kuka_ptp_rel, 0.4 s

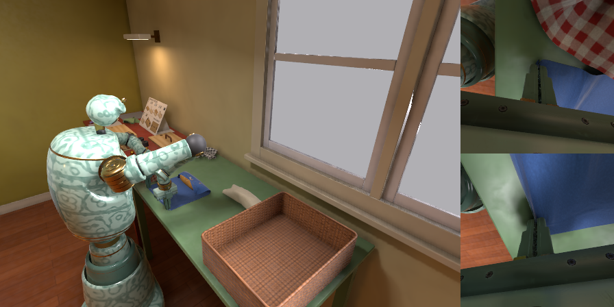R joints 117 17 -136 136 -124 59 12, 297 -111 13, 0 0 -100, 100 1 0, 3. L joints 71 43 -91 140 99 -114 44, 291 145 13, 0 1 -100, 100 0 0, 1. Torso joints 282. Base. Camera -78 -1149 819, 55 72 -43, 80 -61 0

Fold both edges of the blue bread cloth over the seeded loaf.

R: PTP_REL {A1 0.27, A2 1.16, A3 1.53, A4 0.69, A5 0.80, A6 1.67, A7 -1.49}
R: GRIP(5.5)
L: PTP_REL {A1 1.71, A2 -0.47, A3 0.09, A4 0.17, A5 2.75, A6 -0.51, A7 0.89}
L: GRIP(0.0)
